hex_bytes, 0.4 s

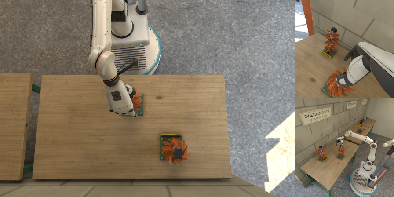R -68 907 137, 24 97 4, 14 0 -99, 51, tips 26 14 177, 22 111 178, 9 62 105, -14 57 94, -30 56 85. Base. Camera 1214, 0 98 17, 100 0 0

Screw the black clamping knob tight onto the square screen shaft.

6E294B7C1800800800B7D7CB8448038008008008008008008008008008008008007FF803803
